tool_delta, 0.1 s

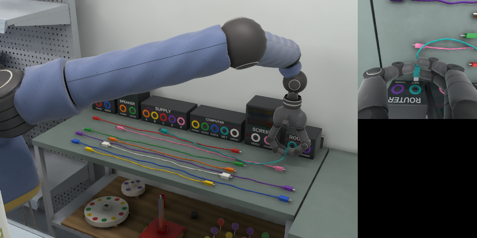R 358 777 1366, -3 100 -2, -87 -2 49, 5, tips 0 -17 159, 15 6 162, -15 15 161. Base. Camera 824, -1 42 91, 100 2 0

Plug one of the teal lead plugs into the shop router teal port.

R494500500500500499495t500518489i500484490m500484492 B500500500
